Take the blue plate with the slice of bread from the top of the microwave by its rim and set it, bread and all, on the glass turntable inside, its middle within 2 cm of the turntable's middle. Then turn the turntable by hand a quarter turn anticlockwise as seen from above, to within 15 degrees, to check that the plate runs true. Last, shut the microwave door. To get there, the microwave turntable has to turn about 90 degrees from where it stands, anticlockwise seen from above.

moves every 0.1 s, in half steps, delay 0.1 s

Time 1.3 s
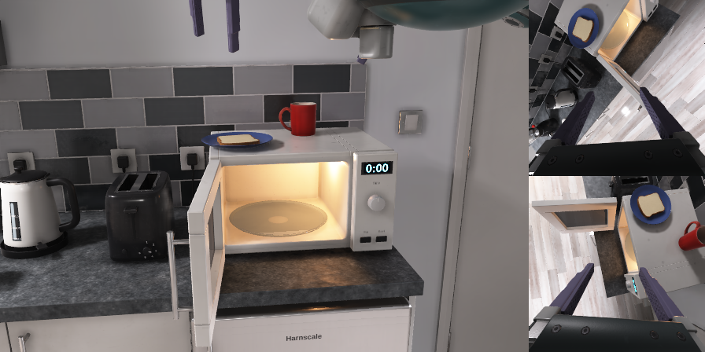C516 R555511518454587515522495598080e631483497 L479500470500589545572531438080e468473396

hold
R500506500 L500506500
R500520500e500518500 L500520500e500518500
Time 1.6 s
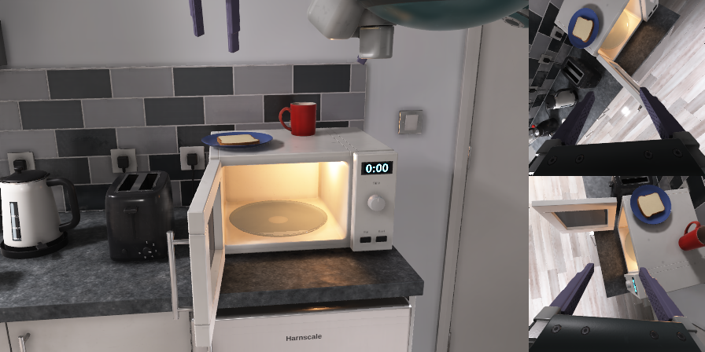C516 R555511518454587515521495598080e631483497 L479500470500589545572531438080e468473396

R500536500e500536500 L500536500e500536500
R500546500e500546500 L500546500e500546500
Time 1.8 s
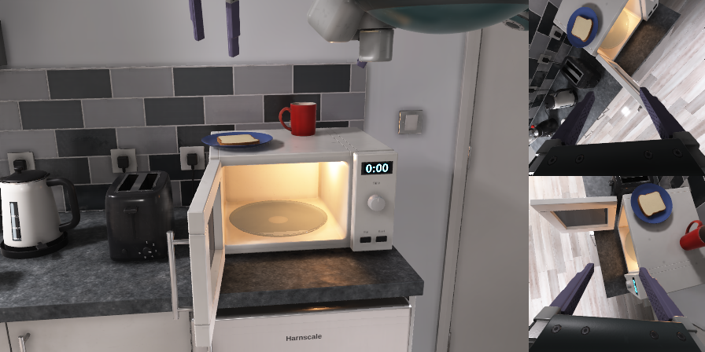C516 R555515518454587514521495598080e631487497 L479504470500589545572531438080e468477396

R500546500e500546497 L500546500e500546500
R500542500e500542500 L500542500e500542500
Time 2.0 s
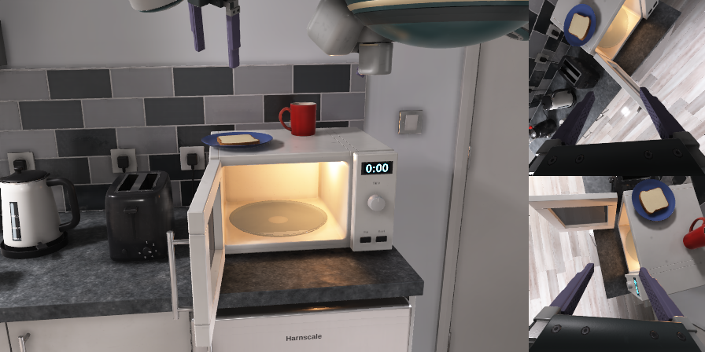C516 R555520518454587515522495598080e631492497 L479509470500589545572531438080e468482396

R500528500e499532504 L500528500e499532502
hold
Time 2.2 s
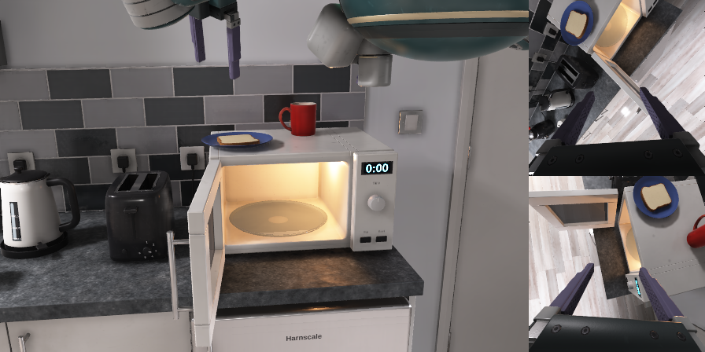C516 R555524518454587514521495598080e631496497 L479513470500589545572531438080e468485396

hold
hold
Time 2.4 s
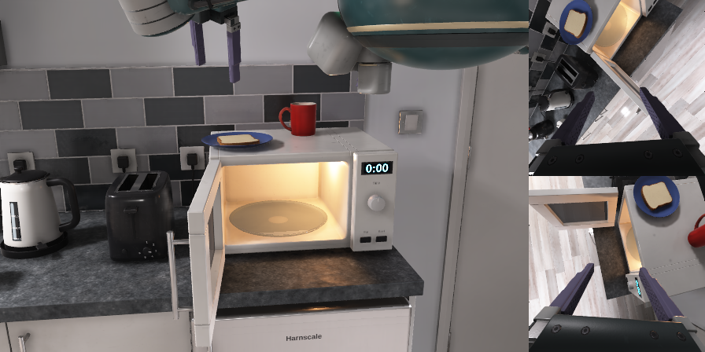C516 R555524518454587515521495598080e631496498 L479512470499589545572532438080e468486396

hold
hold
R493506505495502506500 L494518500500498500500
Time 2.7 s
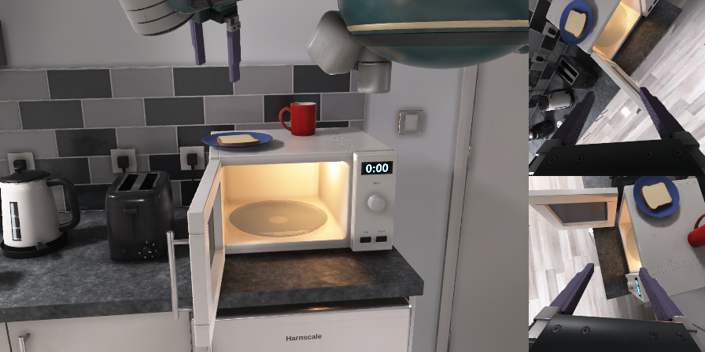C516 R555524518454587515521495598080e631496497 L479513470500589545572531438080e468486396

R487512510491506511493 L487538497500496500500
R480518517487512518500 L470554482500490500500
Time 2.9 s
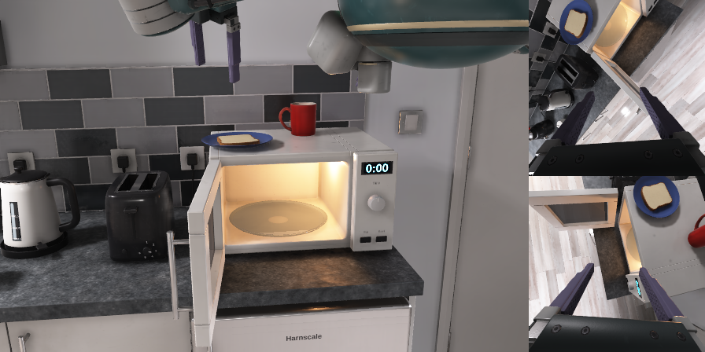C516 R554525519451586513523498597080e631497497 L478515470499589545573531439080e468488394

R475524523482514524489 L455558464500484500500
R472528526481514528500 L441546443500476500500
